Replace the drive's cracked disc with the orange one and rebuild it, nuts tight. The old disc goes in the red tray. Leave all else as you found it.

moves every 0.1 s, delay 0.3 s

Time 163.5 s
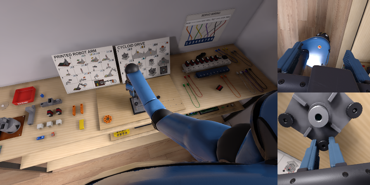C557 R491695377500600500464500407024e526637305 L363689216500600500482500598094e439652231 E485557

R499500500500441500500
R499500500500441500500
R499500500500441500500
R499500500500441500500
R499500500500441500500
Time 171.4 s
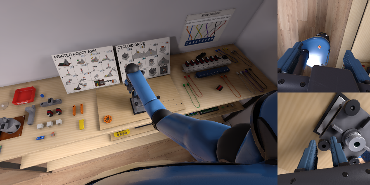C557 R491695377500600500579501438030e527637305 L363689216500600500482500598094e439652231 E485557

R500500500499559500500
R500499500500559500500
R500500499500558500500
R500500499500558500500
R500500500500558500500
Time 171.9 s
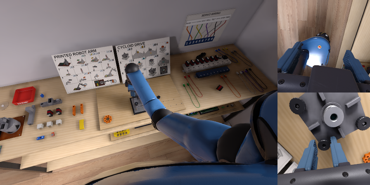C557 R491695377500600500479500402030e527636306 L363689216500600500482500598094e439652231 E485557

R500500500500559500500
R501499500500559500500
R501499500500559500500
R500500500500558500500
R500500500500558500500
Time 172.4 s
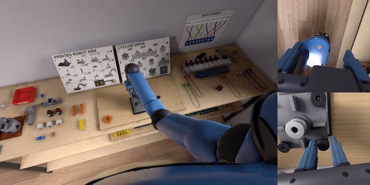C557 R491695377500600500403500477030e527637305 L363689216500600500482500598094e439652231 E485557

R500500500500558500500
R500500500500559500500
R500500500500559500500
R500500499500559500500
R500499499501558500500
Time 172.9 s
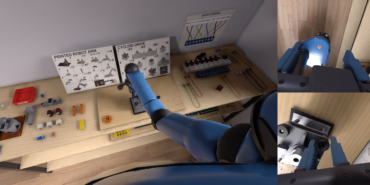C557 R491695377500600500436500577030e526636305 L363689216500600500482500598094e439652231 E485557

R500499500501558500500
R500500500500558500500
R500500500500555501470
R500500500500534500500
R501500500500511500500
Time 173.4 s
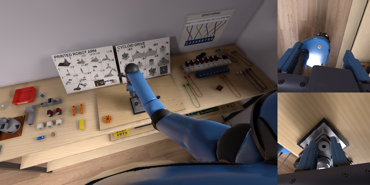C557 R491695377500600500542500591030e526637305 L363689216500600500482500598094e439652231 E485557

hold
R500499500500500500500
hold
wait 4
R499498500
hold
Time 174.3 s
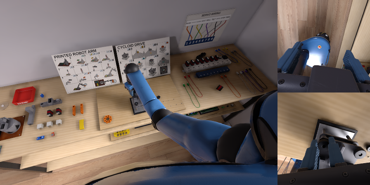C557 R491695377500600500575500566023e527636305 L363689216500600500482500598094e439652231 E485557

hold
R500498500500475500500
R500498500500450500500
R500498500500442500500
R500498500500442500500
R500498500500442500500
R500498500500441500500
R499498500500441500500
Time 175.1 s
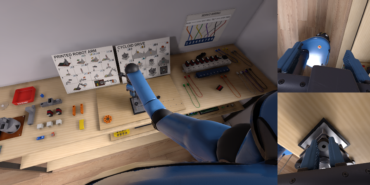C557 R491695377500600500525500597023e527637305 L363689216500600500482500598094e439652231 E485557

R499498500500442500500
R499498500500442500500
R499498500500441500500
R499498501500441500500
R499498501500441500500
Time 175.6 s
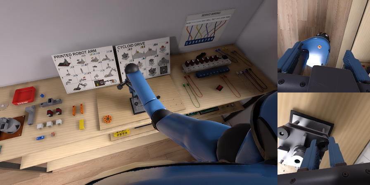C557 R491695377500600500424500565023e526637305 L363689216500600500482500598094e439652231 E485557

R499498501500442500500
R499498501500441500500
R499498501500441500500
R499498500500442500500
R499498500500442500500
